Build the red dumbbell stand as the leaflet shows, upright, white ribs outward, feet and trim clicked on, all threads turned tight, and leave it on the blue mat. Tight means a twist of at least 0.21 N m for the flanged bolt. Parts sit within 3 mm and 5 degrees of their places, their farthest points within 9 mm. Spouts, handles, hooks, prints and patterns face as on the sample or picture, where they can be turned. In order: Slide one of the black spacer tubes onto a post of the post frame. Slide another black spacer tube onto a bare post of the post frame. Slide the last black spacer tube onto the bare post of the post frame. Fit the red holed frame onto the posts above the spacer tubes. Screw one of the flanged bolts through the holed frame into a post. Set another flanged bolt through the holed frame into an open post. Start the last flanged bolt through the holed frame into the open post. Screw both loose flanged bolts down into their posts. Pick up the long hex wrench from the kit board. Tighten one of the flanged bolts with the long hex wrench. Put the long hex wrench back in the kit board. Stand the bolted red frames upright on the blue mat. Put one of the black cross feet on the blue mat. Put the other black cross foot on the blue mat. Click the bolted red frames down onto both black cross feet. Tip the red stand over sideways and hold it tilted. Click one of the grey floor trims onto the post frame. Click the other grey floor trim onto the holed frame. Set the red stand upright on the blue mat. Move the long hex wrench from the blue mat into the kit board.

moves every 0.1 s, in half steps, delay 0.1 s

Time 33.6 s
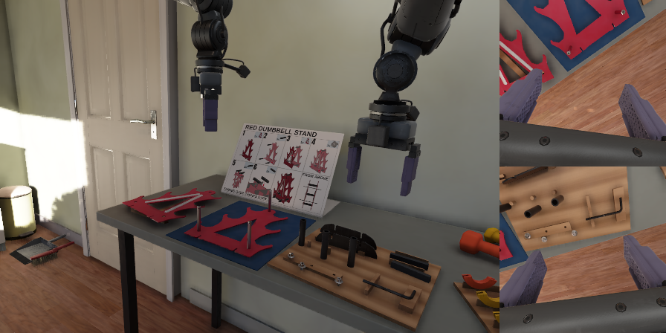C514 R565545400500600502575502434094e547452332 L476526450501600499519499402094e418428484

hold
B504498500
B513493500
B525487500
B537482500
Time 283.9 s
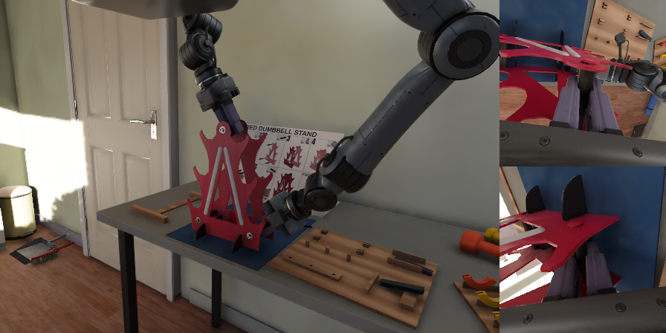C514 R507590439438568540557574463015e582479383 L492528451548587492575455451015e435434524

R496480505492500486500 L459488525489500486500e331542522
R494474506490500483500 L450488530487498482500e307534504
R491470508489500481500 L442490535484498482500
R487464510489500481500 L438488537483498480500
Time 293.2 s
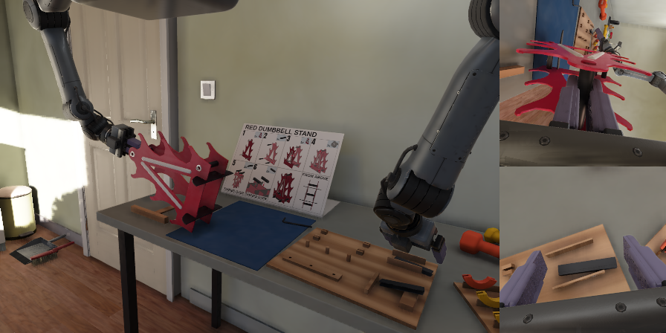C514 R602588419554568550568500426094e586471361 L421553496589530466526405483015e351452498

R499518498498502504500
R500520500498502504500
R500520500
R499520498498500501500
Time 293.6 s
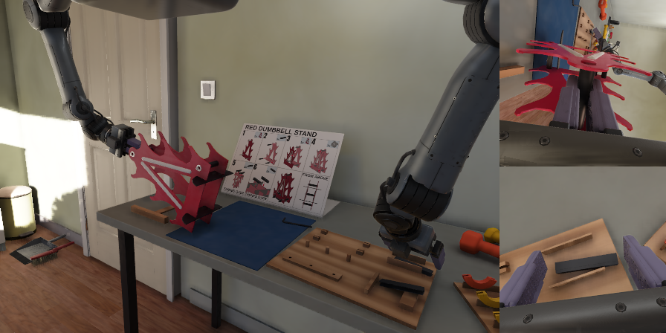C514 R601592419553570548567500426094e585473362 L421553496589530466526405483015e351452498

R502516499
R502514499
R502512499
hold
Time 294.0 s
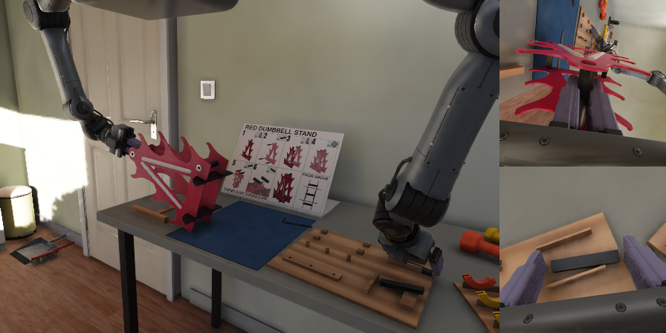C514 R601596419553570548567500426094e584476364 L421553496589530466526405483015e351452498

R502502499
hold
hold
hold
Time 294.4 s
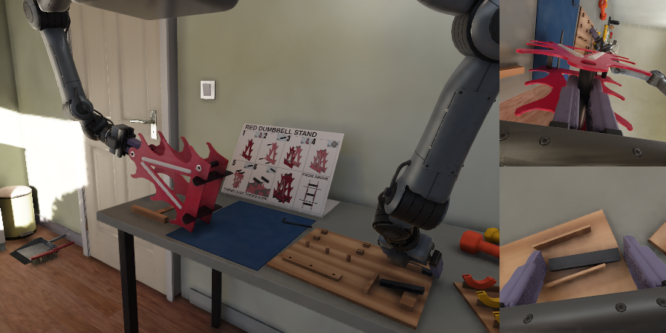C514 R601596419553570548567500426094e583476364 L421553496589530466526405483015e351452498

R500498500500500500485
hold
hold
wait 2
R502500499
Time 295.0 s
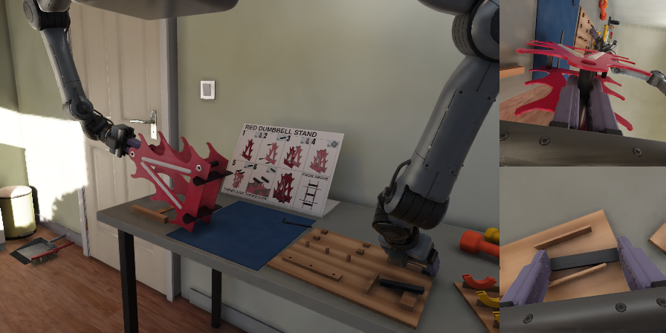C514 R601596419553570548567500426080e584476364 L421553496589530466526405483015e351452498

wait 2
R502496499
R503486501
R503476501497498502500
R500474500492498507500
